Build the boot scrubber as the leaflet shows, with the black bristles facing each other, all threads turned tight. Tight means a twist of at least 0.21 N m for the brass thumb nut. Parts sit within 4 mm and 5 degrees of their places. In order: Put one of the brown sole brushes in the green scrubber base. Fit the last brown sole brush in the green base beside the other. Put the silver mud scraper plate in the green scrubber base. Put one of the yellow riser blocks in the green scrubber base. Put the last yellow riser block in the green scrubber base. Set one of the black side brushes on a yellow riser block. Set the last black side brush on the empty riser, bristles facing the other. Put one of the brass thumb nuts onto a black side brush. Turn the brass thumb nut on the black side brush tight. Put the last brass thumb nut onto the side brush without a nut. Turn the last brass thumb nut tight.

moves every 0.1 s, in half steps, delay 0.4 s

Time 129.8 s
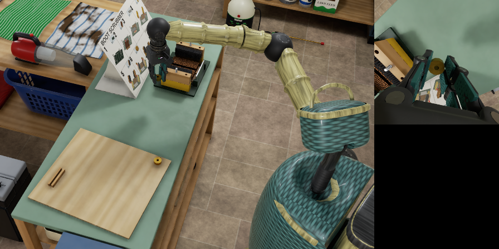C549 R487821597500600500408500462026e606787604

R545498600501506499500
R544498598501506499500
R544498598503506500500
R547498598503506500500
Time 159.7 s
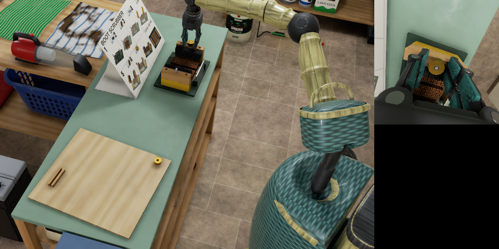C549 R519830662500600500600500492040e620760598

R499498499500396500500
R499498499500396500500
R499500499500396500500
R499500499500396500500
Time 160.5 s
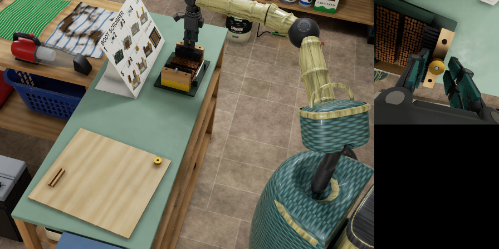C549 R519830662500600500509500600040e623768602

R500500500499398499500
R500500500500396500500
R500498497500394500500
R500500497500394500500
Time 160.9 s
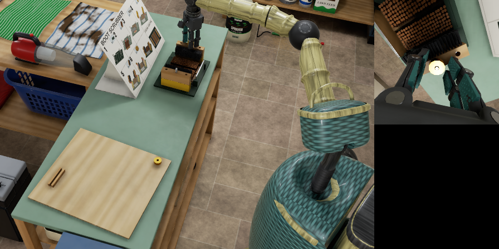C549 R519830662500600500443500582040e624771603

R497500497500398500500
R499498499500408500500
R500498500500424500500
R501500499500456500500
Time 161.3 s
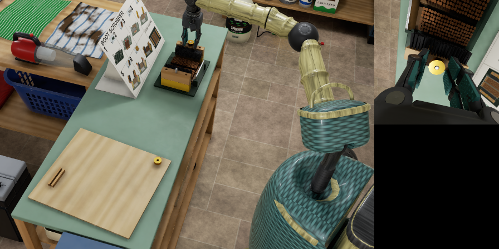C549 R519830662500600499400500509040e624775604

R500500497500484500500
R499498499
hold
R499498499500500500460
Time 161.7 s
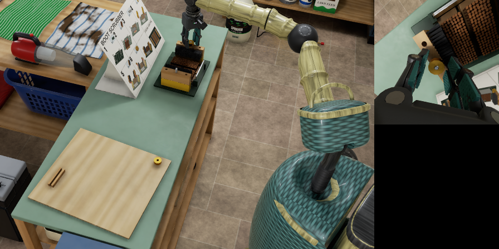C549 R519830662500600499414500449040e624777605

hold
hold
hold
R500500497500506500500
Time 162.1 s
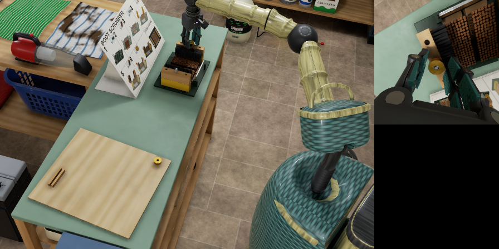C549 R519830662500600499415500447040e624777605

R500500497500532500500
R500500497500562500500
R500500497500586500500
R500500497500598500500
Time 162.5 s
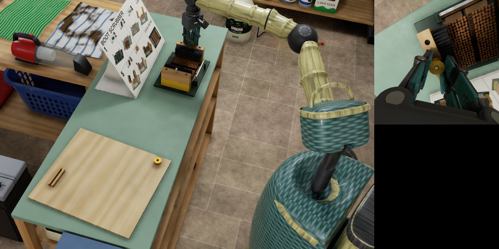C549 R519830662500600499415500447025e624777605

R500500497500602500500
R500500497500604500500
R500500497501604499500e494478492
R500500497501604499500
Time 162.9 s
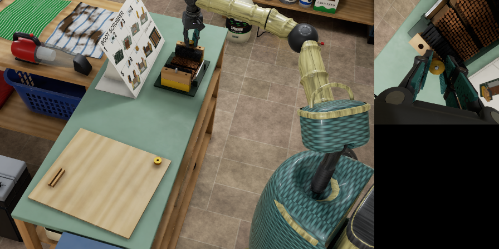C549 R519830662500600499400500494025e624775604

R500500497500604500500
R500500497500604500500
R500500497500604500500
R500500497500604500500
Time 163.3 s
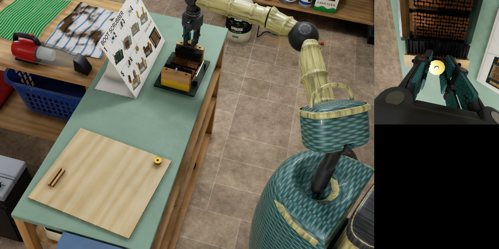C549 R519830662500600500418500558025e624772603

R500500497500604500500
R500500497500604500500
R499500499500604500500
R499500499500604500500
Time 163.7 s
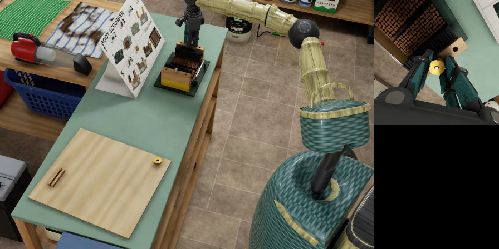C549 R519830662500600499492501600025e623768601

R499500499500604500500
R500500497501602499500
R500500497501604499500
R500500497500606500500
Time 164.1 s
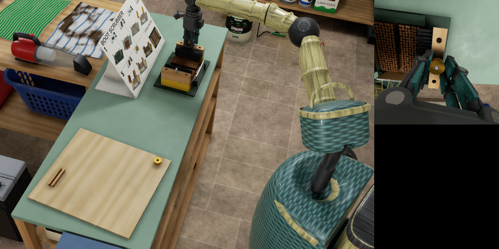C549 R519830662500600499564500577025e621764600

R500500497500608500500
R501500499501610499500
R500500497501606499500e483472483
R500500497500592500500
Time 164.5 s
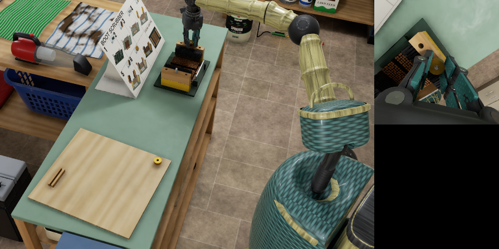C549 R519830662500600499598500520025e620761598

R500500497500574500500
R501500499500542500500
hold
hold
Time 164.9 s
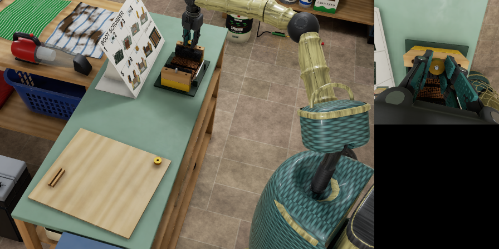C549 R519830662500600500578500437025e617755595

R500498497499506499518
hold
hold
R500498500
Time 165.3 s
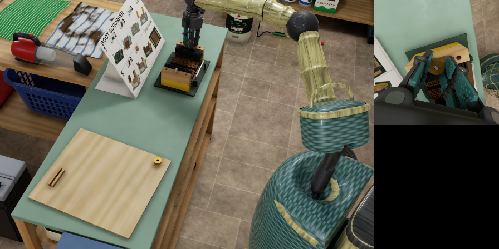C549 R519830662500600500561500421026e617754594

hold
R500486500
R500468497
R497452486503494500500
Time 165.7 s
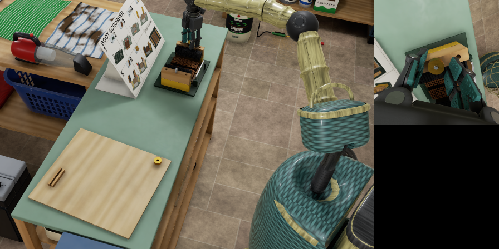C549 R519830662500600499559499419044e617754594

R492444470503486500526
R491456449500476500500
R486478431499468499500
R483496422499464499500
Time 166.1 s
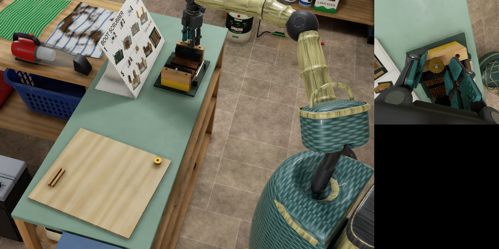C549 R519827662500600499559499419044e617753593

R483500420500462500500
R483500420500462500500
R485498418500462500500
R483500420499462499500
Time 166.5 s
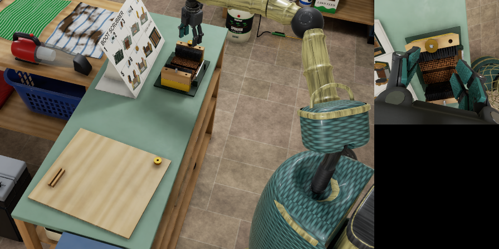C549 R517819652500600500571500430070e620748591

R483500420497462500500
R482500418497462500500
R483500420500462500500
R483500420500462500500
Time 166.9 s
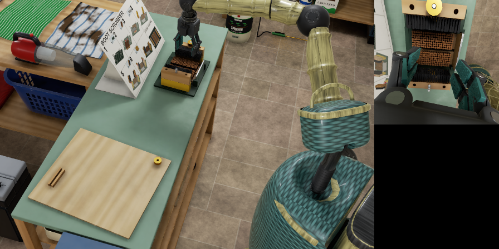C549 R513819632500600501590500456070e624743589

R483500420499462499500
R482500421497464500500
R482500418497462500500
R485500418500462500500
